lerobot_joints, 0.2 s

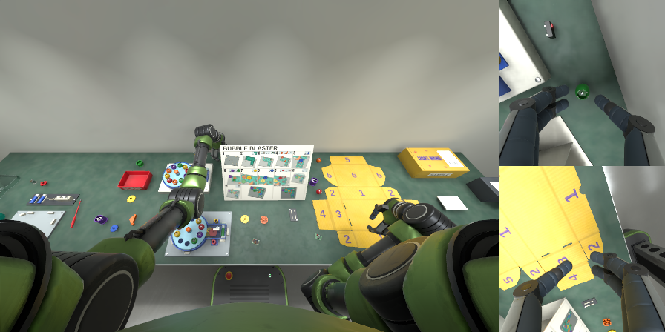R joints 57 -5 138 23 -98 153, 301 -481 912, 0 0 -100, -94 34 0, 26, tips 0 -23 146, 12 21 147, -12 21 147. L joints -2 36 60 19 -63 148, 729 171 800, -4 2 -100, 87 -50 -4, 37, tips 0 28 146, 12 -27 147, -12 -27 147. Torso joints 569. Base. Head 0 54. Camera 107 -1 1565, 58 0 -81, 0 -100 0
{"right_j1.pos": 57.2, "right_j2.pos": -5.5, "right_j3.pos": 137.7, "right_j4.pos": 23.2, "right_j5.pos": -97.9, "right_j6.pos": 152.9, "right_grip.pos": 21, "right_thumb_x.pos": 0.0, "right_thumb_y.pos": -22.7, "right_thumb_z.pos": 146.0, "right_index_x.pos": 11.5, "right_index_y.pos": 20.5, "right_index_z.pos": 146.7, "right_middle_x.pos": -11.5, "right_middle_y.pos": 20.9, "right_middle_z.pos": 146.9, "left_j1.pos": -1.8, "left_j2.pos": 35.9, "left_j3.pos": 60.2, "left_j4.pos": 18.8, "left_j5.pos": -63.1, "left_j6.pos": 148.4, "left_grip.pos": 30, "left_thumb_x.pos": 0.0, "left_thumb_y.pos": 27.9, "left_thumb_z.pos": 146.0, "left_index_x.pos": 11.5, "left_index_y.pos": -26.7, "left_index_z.pos": 146.8, "left_middle_x.pos": -11.5, "left_middle_y.pos": -26.6, "left_middle_z.pos": 146.9, "t1.pos": 569.1, "forward.pos": 0.0, "left.pos": 0.0, "turn_left.pos": 0.0, "pan.pos": 0.0, "tilt.pos": 54.4}

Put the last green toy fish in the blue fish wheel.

{"right_j1.pos": 57.2, "right_j2.pos": -5.5, "right_j3.pos": 137.7, "right_j4.pos": 23.2, "right_j5.pos": -97.9, "right_j6.pos": 152.9, "right_grip.pos": 21, "right_thumb_x.pos": 0.0, "right_thumb_y.pos": -22.8, "right_thumb_z.pos": 146.0, "right_index_x.pos": 11.5, "right_index_y.pos": 20.4, "right_index_z.pos": 146.8, "right_middle_x.pos": -11.5, "right_middle_y.pos": 20.6, "right_middle_z.pos": 146.9, "left_j1.pos": -1.9, "left_j2.pos": 36.1, "left_j3.pos": 56.1, "left_j4.pos": 19.5, "left_j5.pos": -59.1, "left_j6.pos": 146.9, "left_grip.pos": 30, "left_thumb_x.pos": 0.0, "left_thumb_y.pos": 28.0, "left_thumb_z.pos": 146.0, "left_index_x.pos": 11.5, "left_index_y.pos": -26.9, "left_index_z.pos": 146.7, "left_middle_x.pos": -11.5, "left_middle_y.pos": -26.8, "left_middle_z.pos": 146.9, "t1.pos": 569.1, "forward.pos": 0.0, "left.pos": 0.2, "turn_left.pos": 0.0, "pan.pos": 0.0, "tilt.pos": 54.4}
